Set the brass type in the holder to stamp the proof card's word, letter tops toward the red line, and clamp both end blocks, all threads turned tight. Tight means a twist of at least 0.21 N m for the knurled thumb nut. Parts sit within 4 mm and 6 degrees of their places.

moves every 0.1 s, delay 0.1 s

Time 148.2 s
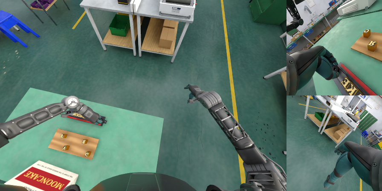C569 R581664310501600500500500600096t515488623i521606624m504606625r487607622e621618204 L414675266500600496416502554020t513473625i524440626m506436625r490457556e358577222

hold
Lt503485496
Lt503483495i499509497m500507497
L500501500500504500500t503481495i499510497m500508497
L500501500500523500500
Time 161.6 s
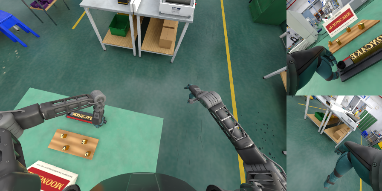C569 R581664311501600500500500600096t515488623i521606624m504606625r487607622e621618204 L420677266498600492522508597028t514475624i523431625m506431625r490460566e372585247

hold
hold
L494500510t501500500
L487500518
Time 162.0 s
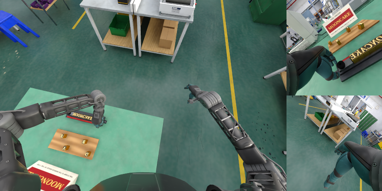C569 R581664310501600500500500600096t515488623i521606624m504606625r487607622e621618204 L420677266498600492522508597029t514476625i523431625m506431625r490460566e372585247

L479500514
L472499506
L476499494i500509499
L488499484
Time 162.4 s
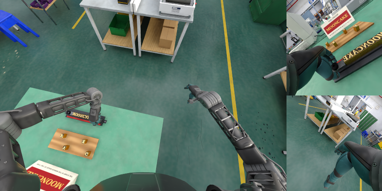C569 R581664310501600500500500600096t515488623i521606624m504606625r487607622e621618204 L413677270498600491521509597033t515476625i524429625m505426627r490460566e370584246

L508500480i500501500
L522501484i500499500
L527500497
L526501507t492495499
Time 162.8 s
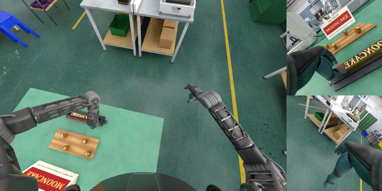C569 R581664311501600500500500600096t515488623i521606624m504606625r487607622e622618204 L413677264497600493521508597034t523480625i524432625m506431625r490460566e369584242

L511502515t492492499
L493500522t498498499
L479499515
L472499506t502501500
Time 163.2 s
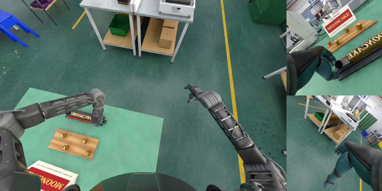C569 R581664310501600500500500600096t515488623i521606624m504606625r487607622e621618204 L418677269498600491522509597032t513475624i523425626m506431625r490460566e372585247

L476499494i500509499
L488499485
L507500480i500501500e495496494
L521500484i500499500
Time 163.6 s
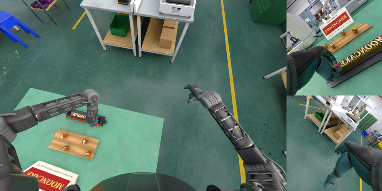C569 R581664311501600500500500600096t515488623i521606624m504606625r487607622e622618204 L410677267498600492522508597029t515476624i524432625m506431625r490460566e368584242

L527500497t497498500
L526501507t492495499
L511502515t493492499
L493500521t499498500
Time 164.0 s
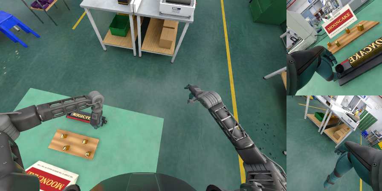C569 R581664310501600500500500600096t515488623i521606624m504606625r487607622e621618204 L418677265498600492522508597031t516477625i524431625m506431625r490460566e371585246

L479499515
L472499506t501501500
L476499494i500509499
L487499485i500503500
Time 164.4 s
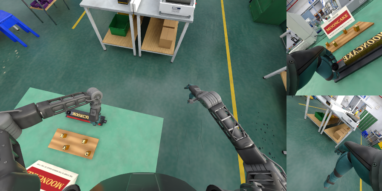C569 R581664310501600500500500600096t515488623i521606624m504606625r487607622e621618204 L413677270499600491521509597033t514475624i524429625m505426627r490460566e370584246

L507500480
L522501484i500499500
L527500497
L527501507t492496500
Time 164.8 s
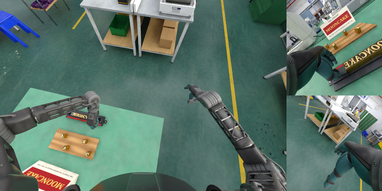C569 R581664311501600500500500600096t515488623i521606624m504606625r487607622e622618204 L413677264497600493521508597033t524479625i524432625m506431625r490460566e368584242

L515502515t490494499
L494501521t496497500
L478499515t499500500e497494499
L471499506e491492491
